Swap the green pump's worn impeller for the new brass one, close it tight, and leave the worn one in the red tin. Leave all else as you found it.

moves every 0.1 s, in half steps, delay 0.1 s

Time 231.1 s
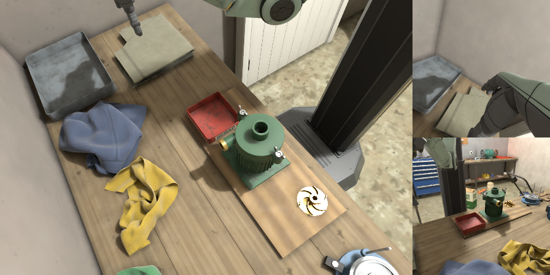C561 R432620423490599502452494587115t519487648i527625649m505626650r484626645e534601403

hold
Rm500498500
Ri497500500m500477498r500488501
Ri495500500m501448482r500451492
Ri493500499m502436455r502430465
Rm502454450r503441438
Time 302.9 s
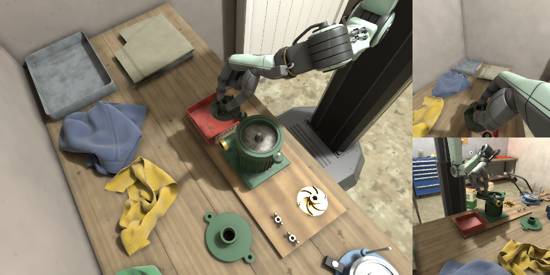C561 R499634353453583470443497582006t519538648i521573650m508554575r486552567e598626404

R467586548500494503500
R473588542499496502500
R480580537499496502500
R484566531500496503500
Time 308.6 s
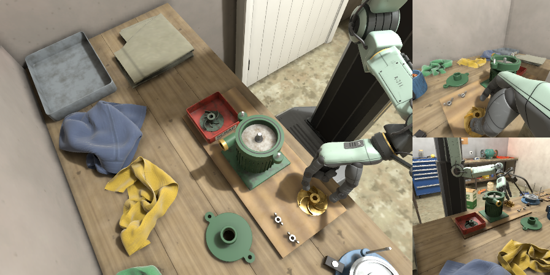C561 R558665302473583452410496544030t520522649i520590650m508552589r486548579e602626405

R498536496
R498538493498498499500t500505500i500494500
R498532496t500504500i501494500
R500520500t500504500i501494500
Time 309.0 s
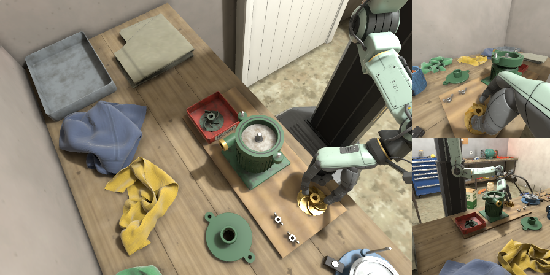C561 R558671300473583451410496543021t520528649i520585650m508552589r486548579e602626404

Rt499504500i500494500
Rt500504500i500494500
Rt500505500i500494500
Rt500505500i501493500
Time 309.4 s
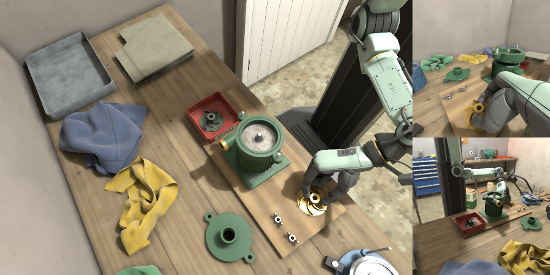C561 R558674300474583451410497543013t519532649i521578651m508552589r486548579e602626405

Rt500505500i500499500
Rt500505499i501493498
Rt501515495i502484494m500500497r500501497
Rt502524491i504474490m501500496r500500496
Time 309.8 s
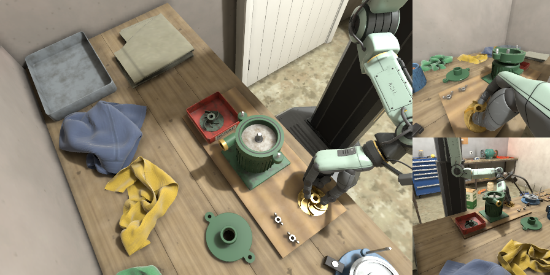C561 R558674300474583451410497543009t520535649i521575651m508552589r486548579e602626405

Rt503526491i505474490
Ri505474490m500500496r500500497
R500498500m500500496r500500497
Rm500500496r500500497
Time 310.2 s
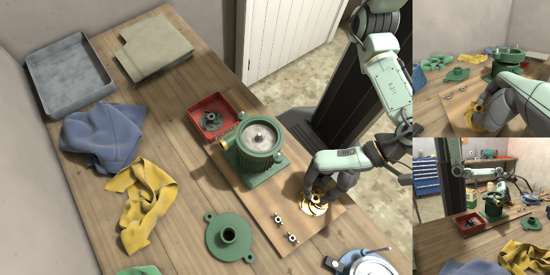C561 R558674300474583451410497543006t519537648i524573650m508552585r486548575e602626405

Rm500500496r500501497
Ri501474489m500500496r500501497
hold
R500498500t506524492m500501497r500501497
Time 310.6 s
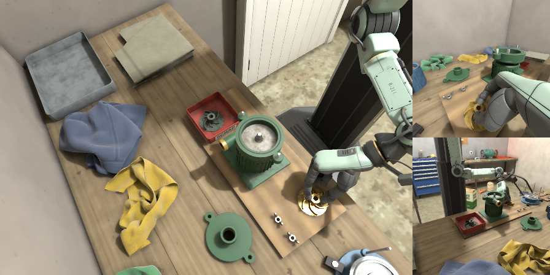C561 R558674300474583451410497543006t518538648i525573650m508552580r486549571e602626404

R500490500
R500478500
R498462503499502502500t507525491m500501499r500502499
R495446506500506500500
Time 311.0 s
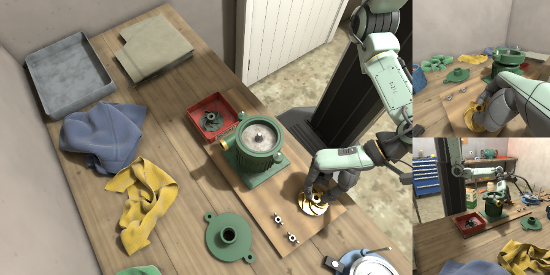C561 R558672300474583451410497543006t518538648i524573650m508553577r486550568e602626405

R490428513500508500500
R484416518500510500500
R478410523500512500500t508524492
R472408527500512503500
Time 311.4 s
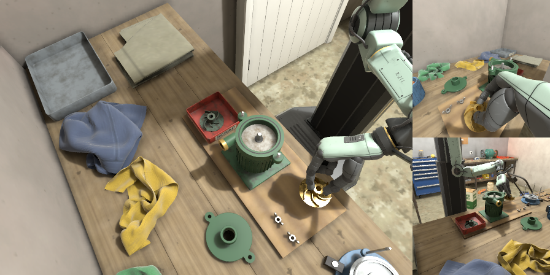C561 R555657303471583452412497548006t518538648i524573650m508554576r486552568e602626404

R466410532500512503500
R462416537500512500500
R455424544500512500500
R447436550500512500500
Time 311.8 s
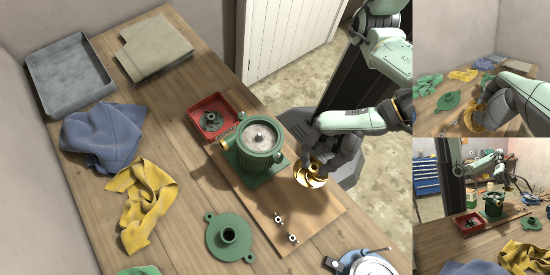C561 R548637310467583455417497555007t520538648i524573650m508554576r486552568e601626402

R440460557500512503500
R436482559500512503500
R437504557500510500500
R443520552499510502500t507525491
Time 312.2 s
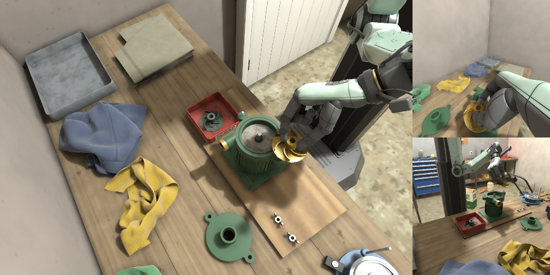C561 R535628322463583458422497562007t520538648i524573650m508554576r486552568e601626403

R453528542500510503500
R463524532502508501500
R474518521
R485512514
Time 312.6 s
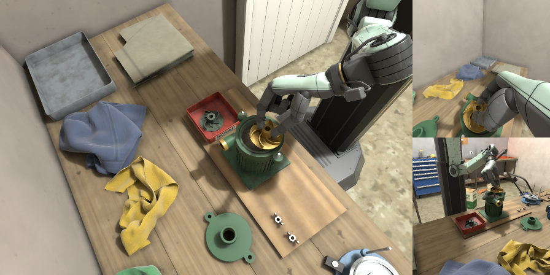C561 R524633332461583460426497567007t522537648i524573650m508554576r486552568e602626408

R494506508499502502500
hold
R500498500
hold
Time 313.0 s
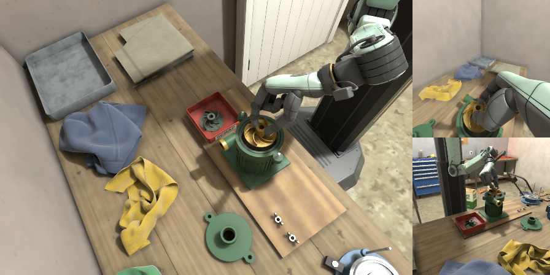C561 R522635334460583460427497568007t522537648i524573650m508554576r486552568e603626410

hold
hold
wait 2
R500500500
hold
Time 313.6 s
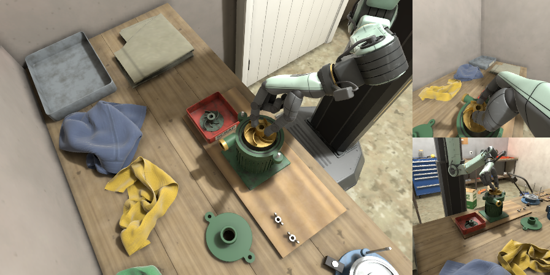C561 R522635334460583461427497568007t522537648i524573650m508554576r486552568e603626410

hold
Rt507525491
R499498502500504500500
R502498501503508500500
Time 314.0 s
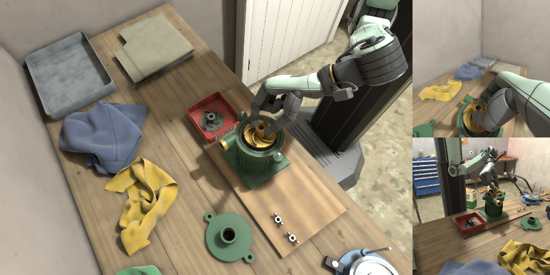C561 R522635334460583461427497568007t523537648i524573650m508554576r486552568e603626410

R503498500503512500500
R503500500502520497500
R503502500504522498500
R503502500504516498500
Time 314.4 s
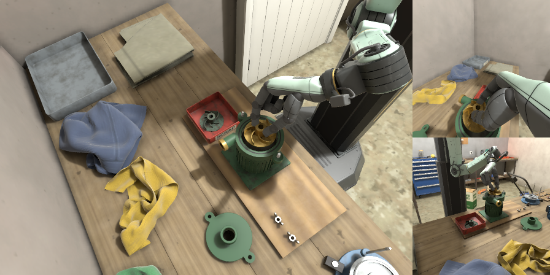C561 R522635334457584467435496576007t524537648i524573650m508554576r486552568e601626405

R502502501501510498500
R502506501
R502510501
R500510500
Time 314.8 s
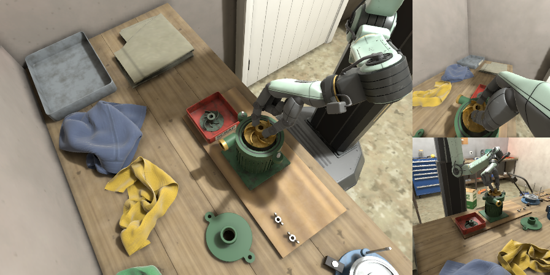C561 R522637334455585471440496580007t524537648i524573650m508554576r486552568e599626402

R500510500
R500510500t503525491
R500510500
R502510501
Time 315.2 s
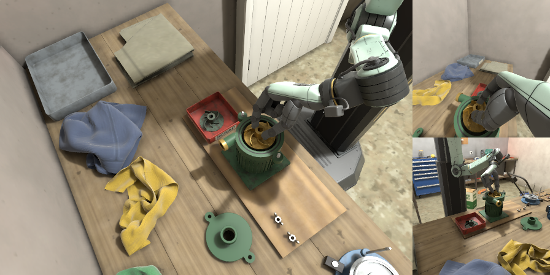C561 R522639334455585471440496580007t524537648i524573650m508554576r486552568e600626403

R502510501
R500508500
R500508500
R500510500
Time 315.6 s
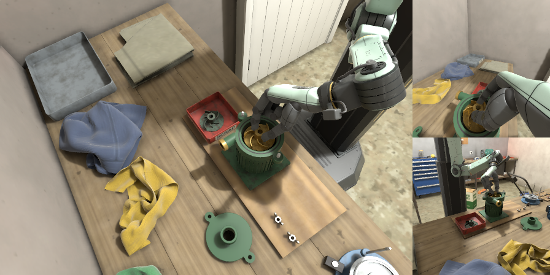C561 R522642334455585471440496580007t524537648i524573650m508554576r486552568e600626403

R500510500
R502510501
R502510501
R499514502
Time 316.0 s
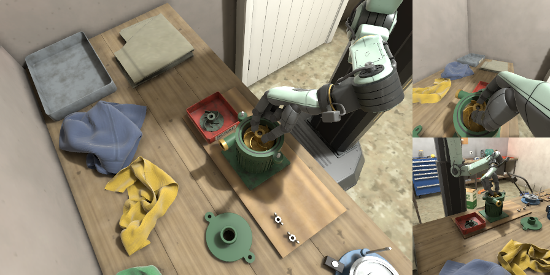C561 R522643334455584471440496580007t524537648i524573650m508554576r486552568e600626404

R499516502
hold
Rt501525491
hold
hold
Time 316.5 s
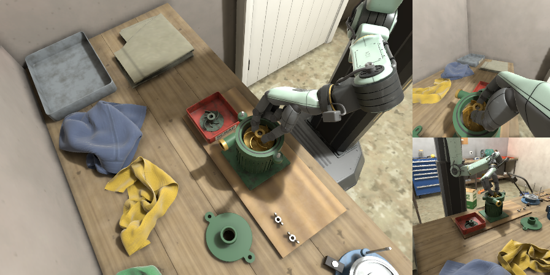C561 R523644334454584470440496580007t525537648i524572650m508554576r486552568e600626405

R498508499t500513497i500487496
R498500499t500500501i500499500
R497498500t500499500i500501500
R500496500
R500488500t500500499i500501500
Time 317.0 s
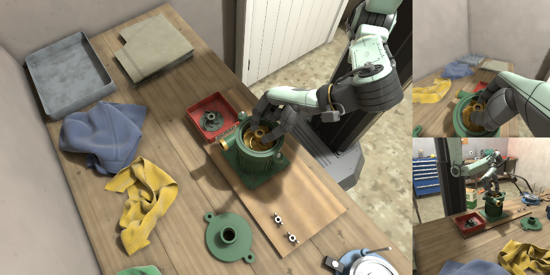C561 R522643334455585471440496580011t525534649i524574650m508554576r486552568e600626404

R500476500
R498466499t500496500i500505500m500500501r500500501
R498462493t498492500i498509500m500499506r500498505
R493474480498498503500t496489500i497512499m500498509r500499506
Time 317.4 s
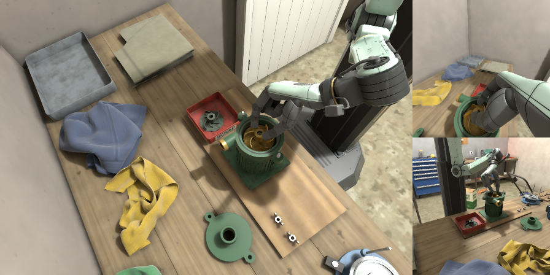C561 R522637334455585471440496580014t525533648i524577650m508554577r486552568e600626402

R486488459495496506500t496489500i497512500m500498509r500499506
R477498438492492507500t497489500i498512500m500500507r500499506
R472504421491490508500t498489500i498511500r500498505
R470512410489490512500t499490500i499510500m500500503r500498504
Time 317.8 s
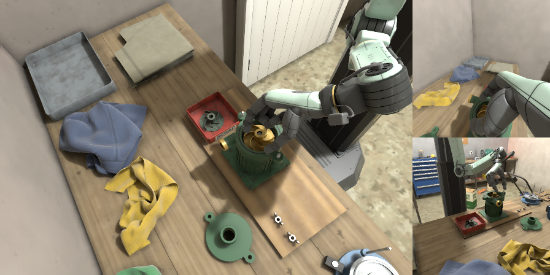C561 R518635323453581466437496578034t520519649i520593650m508552587r486550577e597625396

R473522407488490513500t499494500
R474532408486490512500i500503500
R476538412487490510500
R477548418489488512500
